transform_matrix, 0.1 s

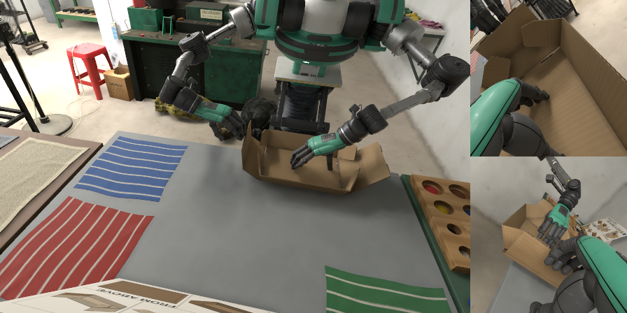R 500 -241 881, 0 41 -91, 0 91 41, 55, tips 15 12 124, 21 81 125, 4 82 125, -12 82 122, -28 84 109. L 501 26 815, 1 -2 -100, -2 100 -3, 96, tips 15 10 124, 21 -101 126, 4 -105 125, -13 -106 122, -28 -102 104. Base. Camera 1157 -123 1357, -75 -12 -65, -19 98 5
right matrix: -1.000 0.003 -0.001 0.500 0.003 0.910 0.414 -0.241 0.002 0.414 -0.910 0.881; gripper: 0.055; thumb: 0.015 0.012 0.124; index: 0.021 0.081 0.125; middle: 0.004 0.082 0.125; ring: -0.012 0.082 0.122; little: -0.028 0.084 0.109
left matrix: -1.000 -0.025 0.013 0.501 -0.025 0.999 -0.025 0.026 -0.012 -0.025 -1.000 0.815; gripper: 0.096; thumb: 0.015 0.010 0.124; index: 0.021 -0.101 0.126; middle: 0.004 -0.105 0.125; ring: -0.013 -0.106 0.122; little: -0.028 -0.102 0.104
base: 0.000 0.000 0.000

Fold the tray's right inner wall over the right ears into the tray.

right matrix: -1.000 0.003 -0.002 0.501 0.002 0.911 0.413 -0.228 0.004 0.413 -0.911 0.885; index: 0.021 0.082 0.125
left matrix: -1.000 -0.022 0.004 0.500 -0.022 1.000 -0.006 0.028 -0.004 -0.007 -1.000 0.807; thumb: 0.015 0.011 0.124; index: 0.021 -0.104 0.125; middle: 0.004 -0.105 0.126; ring: -0.013 -0.107 0.122; little: -0.028 -0.104 0.102
